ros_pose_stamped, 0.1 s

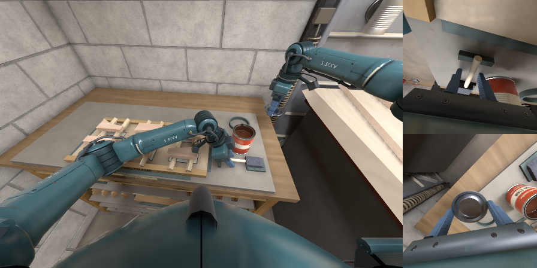R 591 -311 146, 0 0 -100, -80 60 0, 79. L 402 -117 37, -6 -50 -86, 99 -12 0, 36. Base. Head 0 46. Camera 110 0 484, 69 0 -72, 0 -100 0
right_pose: {position: {x: 0.5913, y: -0.3111, z: 0.1465}, orientation: {x: -0.446, y: 0.895, z: 0.000, w: 0.002}}
right_gripper: {position: 0.0791}
left_pose: {position: {x: 0.4017, y: -0.1166, z: 0.0368}, orientation: {x: 0.721, y: 0.642, z: -0.196, w: 0.173}}
left_gripper: {position: 0.0363}
base: {forward: 0.0000, left: 0.0000, turn_left: 0.000}
head: {pan: 0.000, tilt: 0.803}

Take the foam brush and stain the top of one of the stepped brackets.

right_pose: {position: {x: 0.5913, y: -0.3110, z: 0.1466}, orientation: {x: -0.446, y: 0.895, z: 0.000, w: 0.002}}
right_gripper: {position: 0.0694}
left_pose: {position: {x: 0.4017, y: -0.1175, z: 0.0358}, orientation: {x: 0.720, y: 0.641, z: -0.197, w: 0.177}}
left_gripper: {position: 0.0003}
base: {forward: -0.0001, left: 0.0002, turn_left: 0.000}
head: {pan: 0.001, tilt: 0.801}
